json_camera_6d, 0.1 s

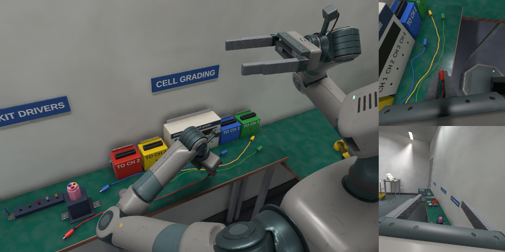R 113 -163 613, -99 12 -9, -14 -61 78, 128. L 86 176 1027, 28 51 81, 73 44 -53, 14. Camera 820, 3 -79 -61
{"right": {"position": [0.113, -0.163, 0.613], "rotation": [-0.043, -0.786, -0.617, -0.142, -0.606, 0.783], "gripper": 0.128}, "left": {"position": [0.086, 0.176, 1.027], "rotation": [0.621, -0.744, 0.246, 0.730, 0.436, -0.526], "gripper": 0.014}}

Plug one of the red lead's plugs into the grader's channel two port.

{"right": {"position": [0.113, -0.163, 0.614], "rotation": [-0.043, -0.786, -0.617, -0.142, -0.606, 0.783], "gripper": 0.128}, "left": {"position": [0.122, 0.127, 1.032], "rotation": [0.480, -0.813, 0.330, 0.852, 0.341, -0.398], "gripper": 0.000}}
